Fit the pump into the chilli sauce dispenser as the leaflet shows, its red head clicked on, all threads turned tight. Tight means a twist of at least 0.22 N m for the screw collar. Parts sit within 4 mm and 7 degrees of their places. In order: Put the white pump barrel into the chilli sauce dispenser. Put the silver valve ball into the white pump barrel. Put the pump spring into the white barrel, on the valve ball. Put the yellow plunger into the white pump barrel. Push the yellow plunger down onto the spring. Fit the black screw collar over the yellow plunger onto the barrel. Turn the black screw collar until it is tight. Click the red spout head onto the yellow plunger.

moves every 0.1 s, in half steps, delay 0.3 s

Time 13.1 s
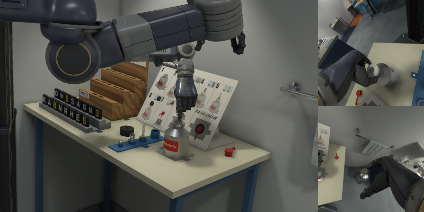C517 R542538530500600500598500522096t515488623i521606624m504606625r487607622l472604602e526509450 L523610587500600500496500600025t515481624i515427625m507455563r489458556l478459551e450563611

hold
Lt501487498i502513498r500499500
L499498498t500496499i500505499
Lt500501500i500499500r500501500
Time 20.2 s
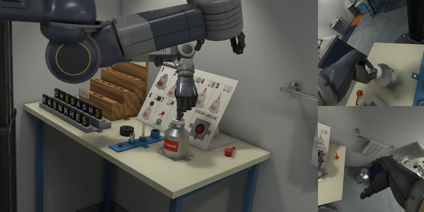C517 R542537530500600500598500522096t515488623i521606624m504606625r487607622l472604602e526509450 L524608586500600500495500600003t515468624i516445626m506455563r490458556l478458551e451563612

Lt500502500i500498500
L499494498t500502500i500497500
L499482498t500503500i500496500
L494470498t500507500i499489500m500500502r500501502l500501501
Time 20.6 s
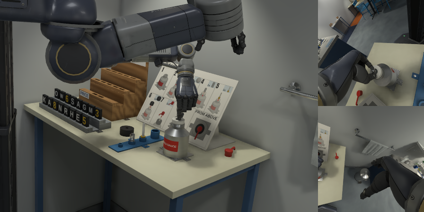C517 R542538530500600500598500522096t515488623i521606624m504606625r487607622l472604602e526509450 L524608586500600500495500600005t515469624i516444626m506455563r490458556l478458551e450563612

L476476504t500511500i499485500m500500504r500503503l501503503
L456490511t500507500i499488499m500501504r500501506l500501504
L435512520t500503500m500501507r500501504l500501503
L419528526m500500506r500500503l501501506e427520502
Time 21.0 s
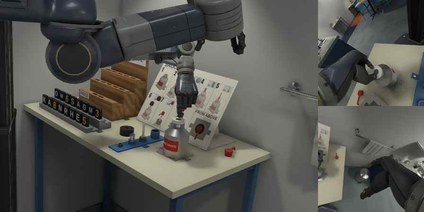C517 R542538530500600500598500522096t515488623i521606624m504606625r487607622l472604602e526509450 L523604586500600500495500600014t515474625i516437626m506455564r490458557l478459551e449561612

L414538527m500500506r500500502l501501504e420520496
L414544527m500500502r500500502l501501504e424524489
L417550524m500500502r500500502e428524483
L422552523r500500502
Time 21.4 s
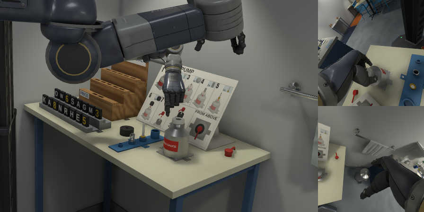C517 R542538530500600500598500522096t515488623i521606624m504606625r487607622l472604602e526509450 L510607591501600500495500600023t515480624i515427625m506456570r490460562l478460555e437565613

L428552523r500500502
L439552519m500500501
L460542512
L478532505
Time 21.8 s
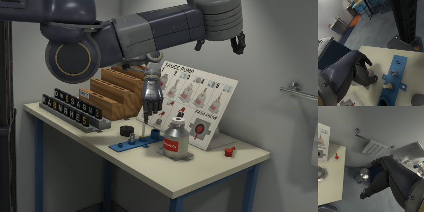C517 R542537530500600500598500522096t515488623i521606624m504606625r487607622l472604602e526509450 L490619597501600500495500600023t515479625i515427625m506456574r490460565l479461559e417572607

L492520500
L498512499
hold
L499500498
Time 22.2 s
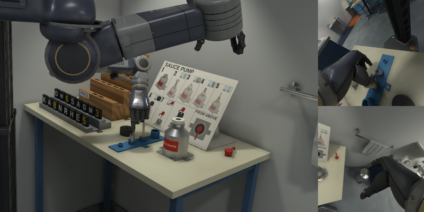C517 R542537530500600500598500522096t515488623i521606624m504606625r487607622l472604602e526509450 L482628600500600500495500600023t515479625i515427625m506456574r490460565l479461559e413575604

hold
hold
L499506498t500495500i500504500
L499516496
L501518496t500495500i500504500e506500502
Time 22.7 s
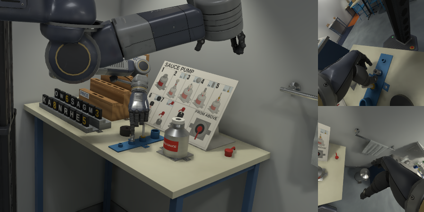C517 R542538530500600500598500522096t515488623i521606624m504606625r487607622l472604602e526509450 L482629600500600500495500600023t515479625i515427625m506456574r490460566l479461559e413575604

L501516498t500495500i500504500
L498514499t500496500i500504500
L499510498t500496500i500504500
Lt500495500i500504500
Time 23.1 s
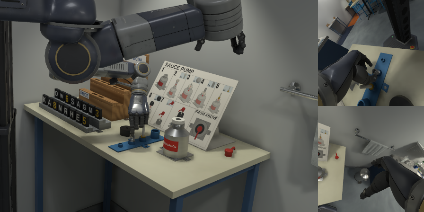C517 R542537530500600500598500522096t515488623i521606624m504606625r487607622l472604602e526509450 L483633600500600500495500600016t515474625i515431625m506456574r490460566l479461559e413575604

Li500504500
Lt499495500i500504500
Lt499495500i500505500
Lt500497499i500503499
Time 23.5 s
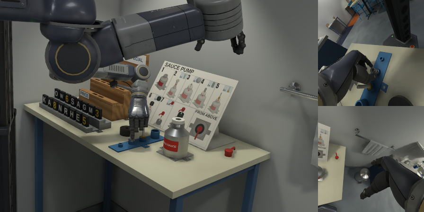C517 R542538530500600500598500522096t515488623i521606624m504606625r487607622l472604602e526509450 L483635600500600500495500600008t516469625i515435625m506456574r490460566l479461559e413576603

Lt501491497i501509497m500500498r500499498l500499499
Lt502484494i503515494m500500497r500500497l501500497
Lt502483494i503516495
L499496498t502483494i503516495m500500497r500500497l501500497
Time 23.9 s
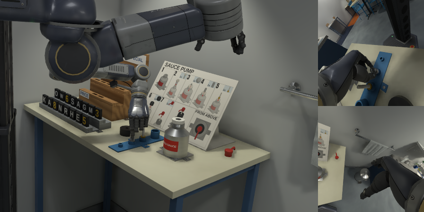C517 R542538530500600500598500522096t515488623i521606624m504606625r487607622l472604602e526509450 L483635600500600500495500600006t515467625i515437626m506456574r490460566l479461559e413576603

L499480498m500500497r500500497l500500497
L501460498i502517494m500500497
L517438492m500500497r500500497l500500498
L535424484m500500497l500499498
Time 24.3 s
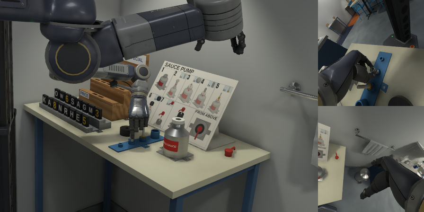C517 R542538530500600500598500522096t515488623i521606624m504606625r487607622l472604602e526509450 L483634600500600500495500600004t515466624i516438625m506456571r491460562l480461556e413576603

L553422481e548468531
L564426477m500500497r499499498l500499498e560464532
L569430475e568468526
L571434473e573470521
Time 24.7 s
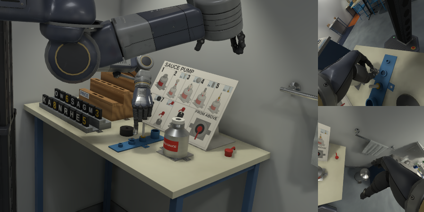C517 R542537530500600500598500522096t515488623i521606624m504606625r487607622l472604602e526509450 L487622598500600500495500600004t515466624i515438625m507456567r491460559l479461554e416573606

L575438474m500499498r500499499l500499499e578468516
L577444473500500500500e582468511
L578456471e582472503
L574470472m500500499r500498499l500499500e575476497
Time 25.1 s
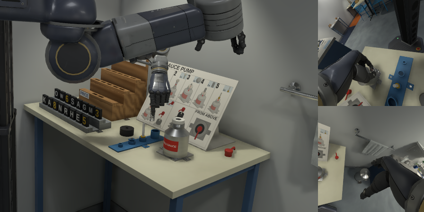C517 R542538530500600500598500522096t515488623i521606624m504606625r487607622l472604602e526509450 L502607593500600500495500600004t515466624i515438625m507456565r490459557l479460552e430565613

L551492480e553486493
L528512489
L510518494
L499512498
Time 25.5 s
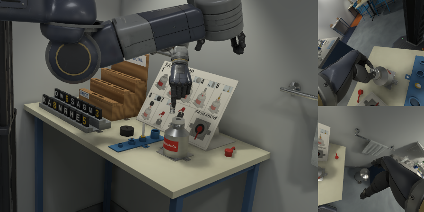C517 R542538530500600500598500522096t515488623i521606624m504606625r487607622l472604602e526509450 L520597588499600500495500600004t515466624i515438625m507455563r490458556l478459551e448558614

L497506497
L499502498
L499500498
hold
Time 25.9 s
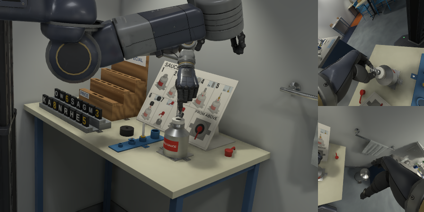C517 R542537530500600500598500522096t515488623i521606624m504606625r487607622l472604602e526509450 L523600587500600500495500600004t515466624i515438625m507455563r490457556l478458551e451559613

hold
hold
L499500498
L499504498
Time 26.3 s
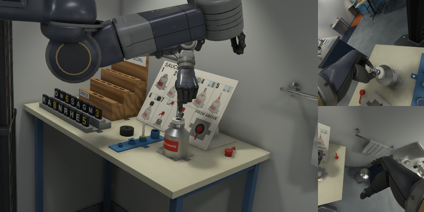C517 R542538530500600500598500522096t515488623i521606624m504606625r487607622l472604602e526509450 L523601587500600500495500600004t515466624i515438625m507455563r490457556l478458551e451559613

L499506498
L499508498
L499510498
L499510498
L499510498
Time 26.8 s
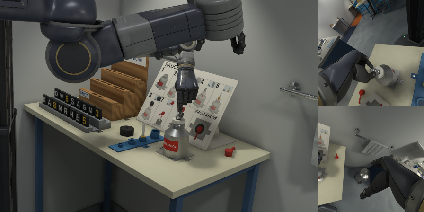C517 R542538530500600500598500522096t515488623i521606624m504606625r487607622l472604602e526509450 L524602587500600500495500600004t515466624i515438625m507455563r490457556l478458551e451560612

L499510498
L498510499
L498508499
L499508498
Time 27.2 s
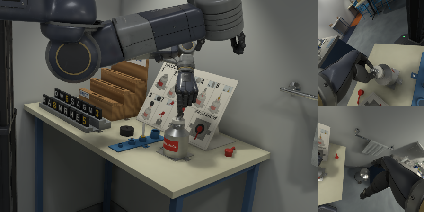C517 R542538530500600500598500522096t515488623i521606624m504606625r487607622l472604602e526509450 L524605587500600500495500600004t515466624i515438625m507455563r490457556l478458551e451561612

L499510498
L499508498
L499504498
hold
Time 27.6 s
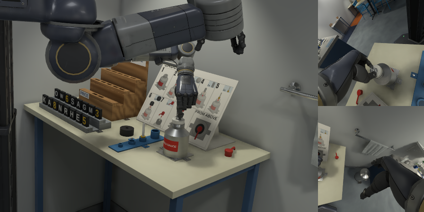C517 R542538530500600500598500522096t515488623i521606624m504606625r487607622l472604602e526509450 L524607587500600500495500600004t515466624i515438625m507455563r490457556l478458551e451562611

hold
Lt503485495
hold
hold
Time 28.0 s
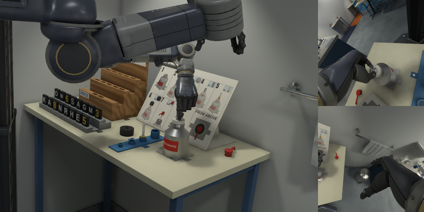C517 R542538530500600500598500522096t515488623i521606624m504606625r487607622l472604602e526509450 L524608587500600500495500600004t515466624i515438625m507455563r490457556l478458551e451563611

hold
hold
Lt500489496i502512496
L497496497t500497499i501503499
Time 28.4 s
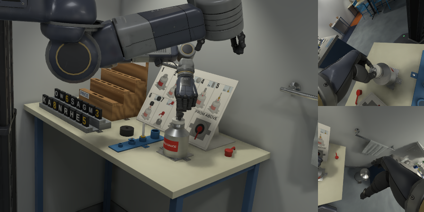C517 R542538530500600500598500522096t515488623i521606624m504606625r487607622l472604602e526509450 L524608587500600500495500600004t517466624i515438625m507455563r490457556l478458551e451563611

Lt500501500i500499500
L499494498t500502500i500497500
L499480498t500503500i499497500
L494468500t500505500i500496500m500500501e502480509
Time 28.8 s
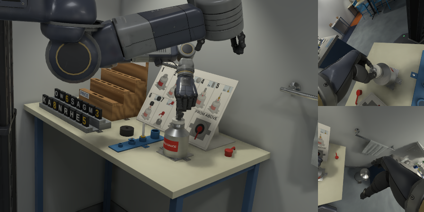C517 R542538530500600500598500522096t515488623i521606624m504606625r487607622l472604602e526509450 L524608587500600500495500600006t517467624i516437625m507455563r490457556l478458551e451563611

L476472514t499508500i500494500m500501505r500501502l500500503
L455486530i500496500m500502507r500502506l501502505
L437506542m500502508r500502504l501503505
L425522551t499502500m499500506r500502506l501502504
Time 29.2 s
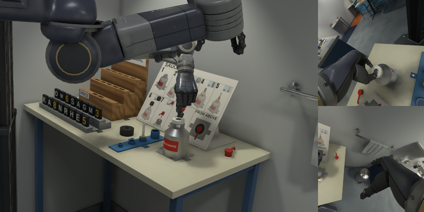C517 R542538530500600500598500522096t515488623i521606624m504606625r487607622l472604602e526509450 L522603589500600500495500600013t517472624i515432625m507455564r490457556l478458552e449560613

L420532553m499499505r500501505l500500503e436514500
L422540552m500500502l500500502e438508498
L432546546m500500502l500500502
L442546541r500500501
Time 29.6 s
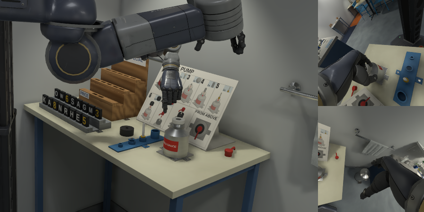C517 R542537530500600500598500522096t515488623i521606624m504606625r487607622l472604602e526509450 L508606598500600500495500600018t516476624i515430625m506457572r490460562l479461557e438563613

L460540527
L476532512
L491520504
L498512499
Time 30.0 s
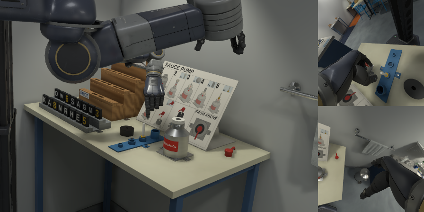C517 R542537530500600500598500522096t515488623i521606624m504606625r487607622l472604602e526509450 L493617609500600500495500600018t515477624i515430625m506457574r490460566l478461559e424567611

hold
hold
L499498498
hold
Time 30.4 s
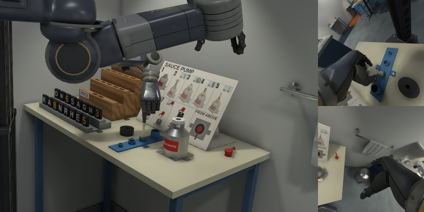C517 R542538530500600500598500522096t515488623i521606624m504606625r487607622l472604602e526509450 L492621609500600500495500600018t515477624i515430625m506457574r490460566l478461559e424568610

L499500498t500496500i500504500
L499506498t500495500i500505500
L499514498
L499518496t500496500i500505500
L499516498t499496500i500505500
L499514498i500505500
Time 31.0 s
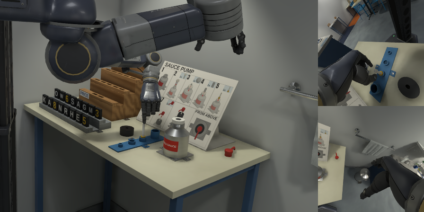C517 R542538530500600500598500522096t515488623i521606624m504606625r487607622l472604602e526509450 L492623609500600500495500600012t515473624i515434625m506457574r490460566l478461559e424569610

L497514497t500496500i501505500
L499510498t500496500i500505500
L499506498t500496500i500505500
L499502498t500496500i500505500
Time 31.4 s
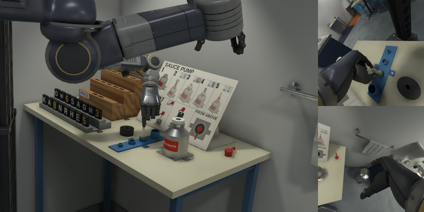C517 R542538530500600500598500522096t515488623i521606624m504606625r487607622l472604602e526509450 L492626609500600500495500600006t515469624i515439626m506457574r490460566l478461559e425570609

Lt500496500i501506500
Lt501497499i501504499
Lt501493498i502508497m500500498r500500499l500500499
Lt501489496i502511495m500500497r500500497l501500497
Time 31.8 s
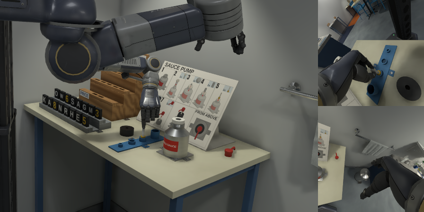C517 R542537530500600500598500522096t515488623i521606624m504606625r487607622l472604602e526509450 L492627609500600500495500600000t515465625i516443626m506457574r490460566l478461559e425571609

Lt501488496m500500497
L499496498t501487496i501512496m500500497r500500497
L499480498m500500497r500500497l501500498e500488506
L501460496m500500497l500500498e499480510
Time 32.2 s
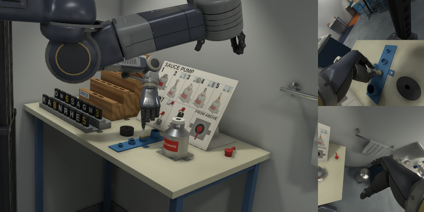C517 R542538530500600500598500522096t515488623i521606624m504606625r487607622l472604602e526509450 L492628609500600500495500600000t515465624i517445626m506457572r490460563l479461557e425571609

L509442490m500500497r500500497l500500498e505478512
L520428480m500500497r500500497l500500498e515476514
L535422470e529474516
L547422463m500500497r500499498l500499498e540472514
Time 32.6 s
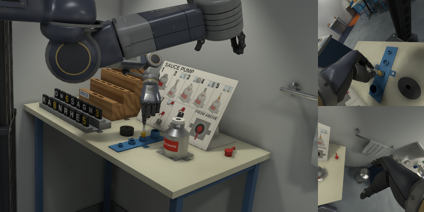C517 R542537530500600500598500522096t515488623i521606624m504606625r487607622l472604602e526509450 L493622609500600500495500600000t515464624i516445626m506457569r491460561l479461555e424569610

L553426456e548472513
L556432453e555472510
L560438452m500499498r499499499l500499499e560472507
L563442450499500498500e565474503
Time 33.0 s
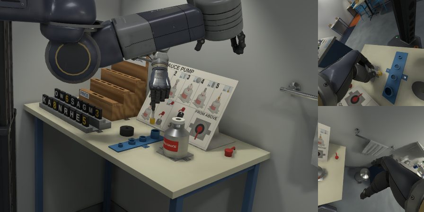C517 R542537530500600500598500522096t515488623i521606624m504606625r487607622l472604602e526509450 L503603601500600500495500600000t515464624i516445626m506456565r491459558l479460552e432561614

L561454450e565476498
L556470453r500499499l500499499e564480494
L540494465e543494493
L522514481
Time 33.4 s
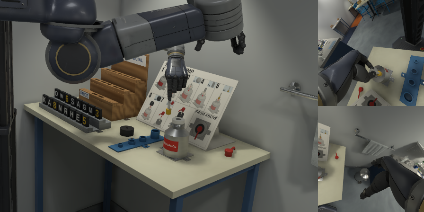C517 R542538530500600500598500522096t515488623i521606624m504606625r487607622l472604602e526509450 L516592592500600500495500600000t515464624i516445626m506455563r490459557l478459552e442557615

L506518491
L499512496
L498506499
L498502499
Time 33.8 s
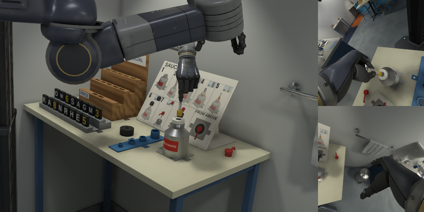C517 R542538530500600500598500522096t515488623i521606624m504606625r487607622l472604602e526509450 L524592586500600500495500600000t515464624i516445626m506455563r490458556l478458551e452556614

hold
hold
hold
hold
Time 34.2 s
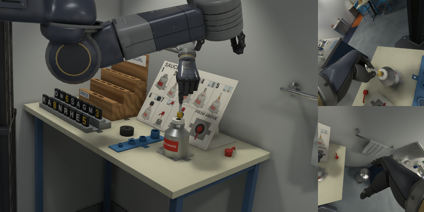C517 R542537530500600500598500522096t515488623i521606624m504606625r487607622l472604602e526509450 L524593586501600500495500600000t515464624i516445626m506455563r490458556l478458551e452556614

L496500499498500501500
L496502499495500503500
L498502499495500503500
L498502501496500501500
L498504499
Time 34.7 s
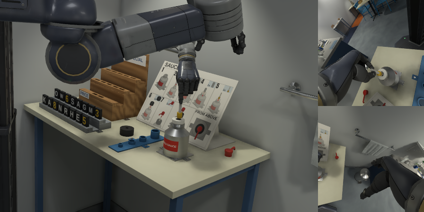C517 R542538530500600500598500522096t515488623i521606624m504606625r487607622l472604602e526509450 L524593586500600499495501600000t515464624i516445626m506455563r490458556l478458551e451556614

L499508498
L499508498
L497506497
hold
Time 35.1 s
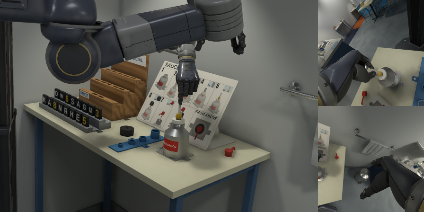C517 R542538530500600500598500522096t515488623i521606624m504606625r487607622l472604602e526509450 L523594587499600496495504600000t515464624i516445626m506455563r490458556l478458551e452557613

hold
hold
Lt501494499i501506498
L498498499t500501500i500501500
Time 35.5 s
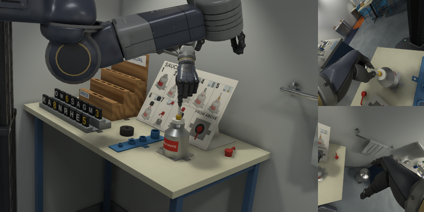C517 R542537530500600500598500522096t515488623i521606624m504606625r487607622l472604602e526509450 L523596587499600496495504600000t515464624i516445626m506455563r490458556l478458551e452558613

Lt500502500i500498500
L499496498t500503500i500497500
L498480499502500501500t500503500i499496500
L499464502504500499500t500507500i499490500m500500502r500501502l500501501
L499466512507500498500i499490499m500501505r500503503l501503503
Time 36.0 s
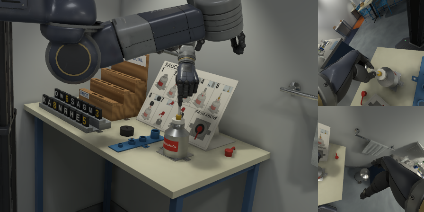C517 R542538530500600500598500522096t515488623i521606624m504606625r487607622l472604602e526509450 L523596587499600496495504600002t515466625i516444626m506455563r490458556l478458551e452558613

L496478522i500493499m500501504r500501506l500501504e500476506
L497490520502500499500m500501507r500501504l500501503
L497500510m500499504r500500503l500501506
L499502504m500499504r500500502
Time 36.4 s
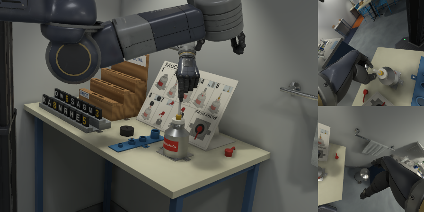C517 R542537530500600500598500522096t515488623i521606624m504606625r487607622l472604602e526509450 L523590589500600499495501600013t515473624i515434626m506456566r490460558l478460553e452554614

Lm500500502r500500502
Lm500501503r500500502
Lm500500502r500500502
Lm500500502r500500502
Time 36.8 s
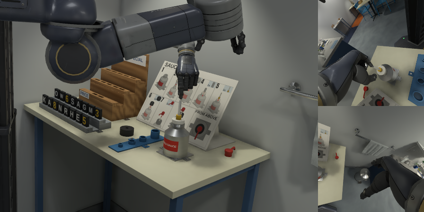C517 R542538530500600500598500522096t515488623i521606624m504606625r487607622l472604602e526509450 L523590592500600500495500600015t515474624i515432625m506456571r490460562l478461558e451553615

L497502497l501500500
L496506499
L498512499
L499518498
L499522496
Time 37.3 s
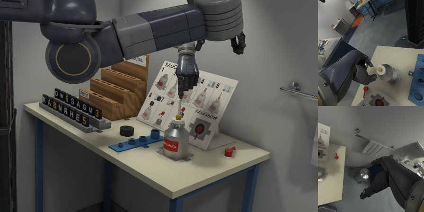C517 R542538530500600500598500522096t515488623i521606624m504606625r487607622l472604602e526509450 L523590592500600500495500600014t515474624i515432625m506457574r490460565l479461559e451553615

L499524498502500501500
L500526500i499500501
L500526500
L501524498i499499501
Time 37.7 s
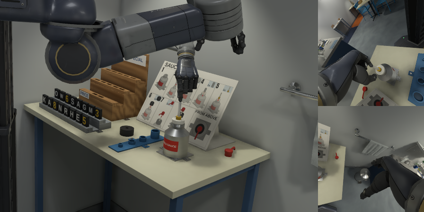C517 R542537530500600500598500522096t515488623i521606624m504606625r487607622l472604602e526509450 L523593592500600499495501600014t515474624i516433625m506457574r490460565l479461559e451556614

L499520498
L498520499
L499516502i499497501
L499508502i499496501
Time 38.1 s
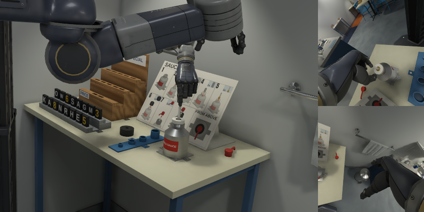C517 R542537530500600500598500522096t515488623i521606624m504606625r487607622l472604602e526509450 L523597592500600499495501600013t515474624i515434625m506457574r490460565l479461559e451557613

L499496502i499495501
L498484499
L497476497i500497500e501484504
L497476495i500501500e501482504
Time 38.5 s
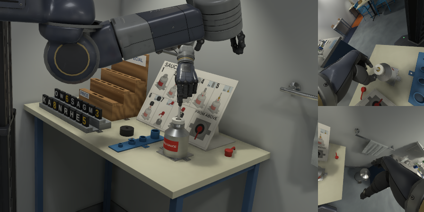C517 R542538530500600500598500522096t515488623i521606624m504606625r487607622l472604602e526509450 L523597592500600499495501600013t514474624i515434625m507457574r490460565l479461559e451557613

L497484495
Li500502500
hold
hold
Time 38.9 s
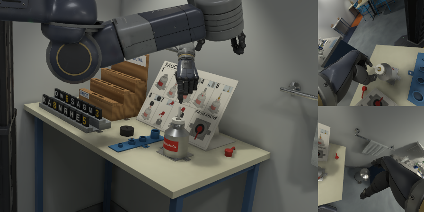C517 R542538530500600500598500522096t515488623i521606624m504606625r487607622l472604602e526509450 L523593592500600500495500600015t515474624i515431626m507456575r490460565l479461559e451555614

hold
hold
Lt500504501i501495501m499500504
Lt500515502i500482502m499497520
